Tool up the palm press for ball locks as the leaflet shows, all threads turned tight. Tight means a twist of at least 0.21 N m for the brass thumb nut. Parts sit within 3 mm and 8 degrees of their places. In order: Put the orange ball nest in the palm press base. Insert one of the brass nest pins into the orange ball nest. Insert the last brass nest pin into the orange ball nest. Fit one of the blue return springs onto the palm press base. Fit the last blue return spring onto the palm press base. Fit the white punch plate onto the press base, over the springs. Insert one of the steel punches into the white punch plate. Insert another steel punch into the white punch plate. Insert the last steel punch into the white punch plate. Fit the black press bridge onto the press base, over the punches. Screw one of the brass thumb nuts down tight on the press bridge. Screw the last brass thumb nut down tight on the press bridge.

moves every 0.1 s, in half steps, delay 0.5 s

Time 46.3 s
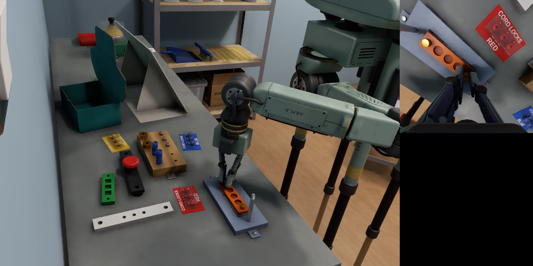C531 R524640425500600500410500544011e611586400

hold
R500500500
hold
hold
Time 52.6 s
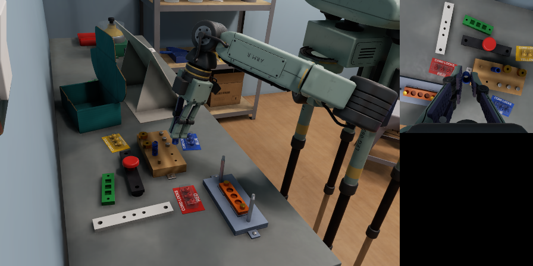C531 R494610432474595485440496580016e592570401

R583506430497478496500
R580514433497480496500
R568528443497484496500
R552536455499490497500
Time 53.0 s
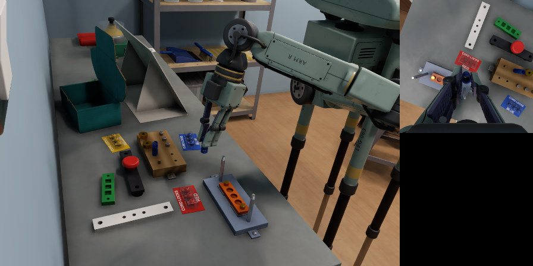C531 R513607416478596481427497569016e612572403

R529536474
R513528489
R504516497
R500506500
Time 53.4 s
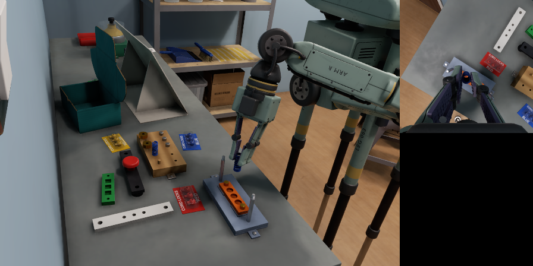C531 R531609401483596477417499556016e629577408

hold
hold
hold
R501500503497498501500
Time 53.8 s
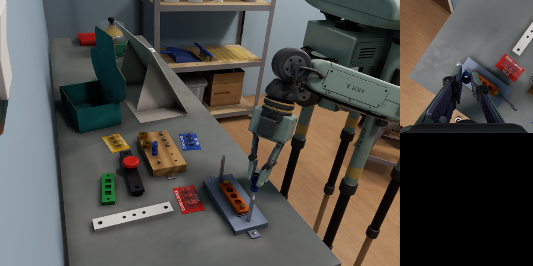C531 R536616396484596476416500554016e633581409

R501502503
R499506502
R500510500
R500510500
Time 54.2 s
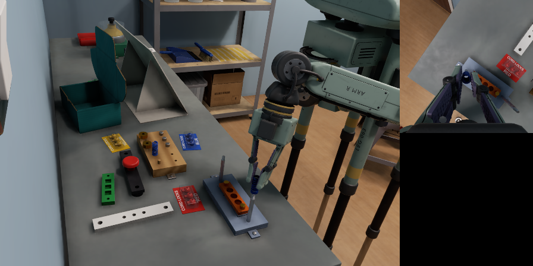C531 R536616396484596476416500554016e633581409

R500508500
R500508500
R500510500
R500510500
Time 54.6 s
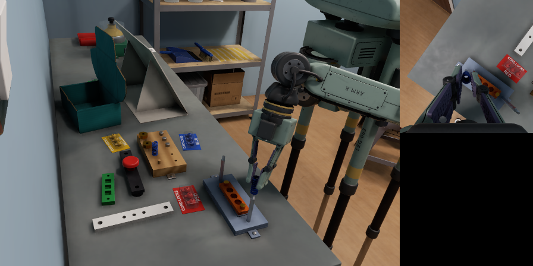C531 R536617396484595475415500553016e633582409

R500510500
R500510500
R500508500
R500504500
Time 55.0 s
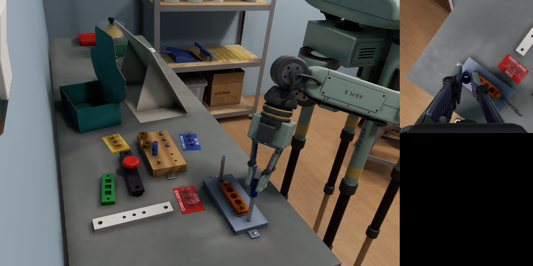C531 R536619396484595475415500553016e634583409

hold
hold
R500518500
R500538500
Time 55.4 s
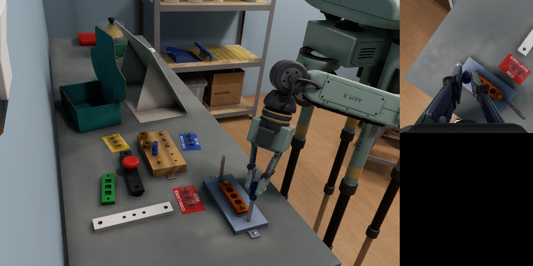C531 R536621396484595475415500553016e634584409

R500552500
R502556501
R502550501
R500538500
R499526502
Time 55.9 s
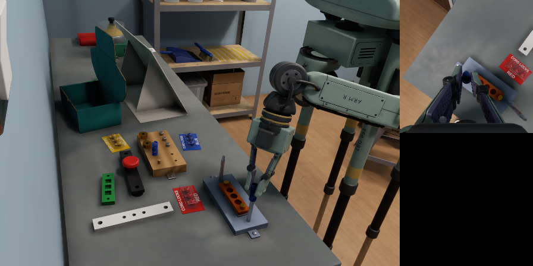C531 R536624396484595475415500553016e634586409

R499518502
hold
hold
R500500500
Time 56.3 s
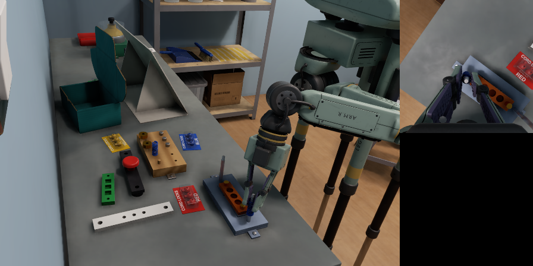C531 R537635396484595475415500553016e636591409

hold
R499500502500500500512
hold
hold
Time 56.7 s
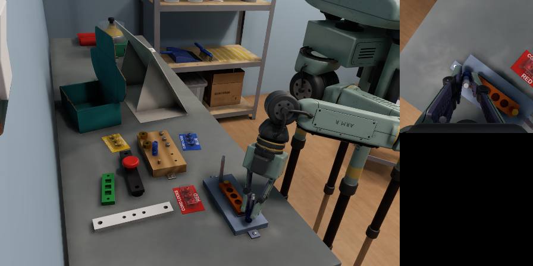C531 R536639396484595475415500553016e636592409

hold
R501500498
hold
hold
hold
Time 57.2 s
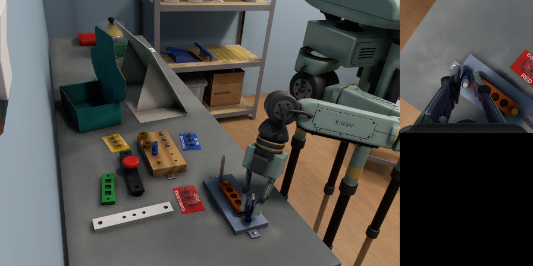C531 R536639397484595475415500553028e636592409

R500482500
R500464500
R500446500
R499436502
R495432504
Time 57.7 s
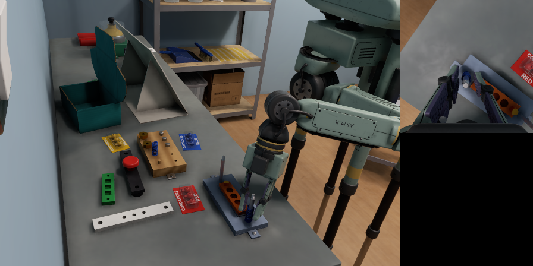C531 R536639396484595475415500553028e636592409

R490442511501502498500
R470458527503504499500
R449472546502508501500
R435484561502516501500
